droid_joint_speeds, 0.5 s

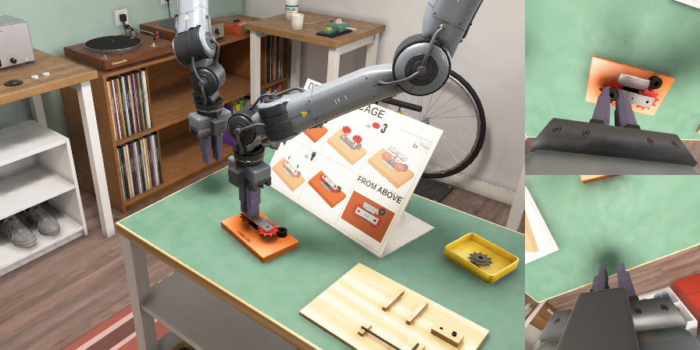R joints 59 38 -118 88 -41 -23 40, 344 -243 945, 0 0 -100, 100 10 0, 20. L joints 11 -5 -45 58 -15 -69 69, 348 -41 903, -1 0 -100, -16 99 0, 14. Torso joints 751. Base. Camera 830 819 1539, -45 -75 -49, -86 51 0

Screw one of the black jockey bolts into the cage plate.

[0.00, 0.00, 0.00, 0.01, 0.00, 0.00, 0.00, 0.78, -0.16, -0.15, 0.18, 0.03, 0.72, -0.02, 1.40, 1.00, -0.002, 0.000, 0.000, 0.000]
